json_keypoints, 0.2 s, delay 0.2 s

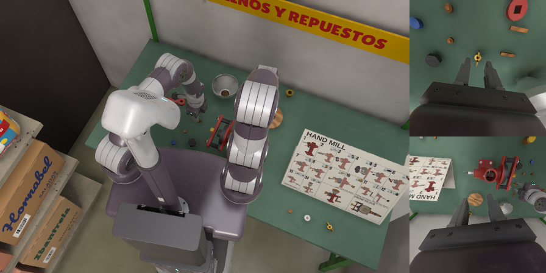R 312 -213 381, 0 0 -100, 0 100 0, 43. L 433 40 59, 0 0 -100, 97 -26 0, 33. Base. Camera -288 -184 1515, 39 11 -91, 18 -98 -4
{"right": {"points": [311.2, -212.8, 501.2, 311.5, -244.2, 381.3, 311.8, -181.7, 381.2]}, "left": {"points": [433.0, 40.1, 178.9, 458.4, 32.9, 58.9, 407.4, 46.5, 58.9]}, "base": [0.0, 0.0, 0.000]}

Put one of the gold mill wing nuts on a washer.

{"right": {"points": [311.5, -212.5, 501.1, 311.8, -244.2, 381.2, 312.1, -181.7, 381.0]}, "left": {"points": [432.9, 40.7, 151.5, 458.5, 33.5, 31.6, 407.5, 47.1, 31.5]}}
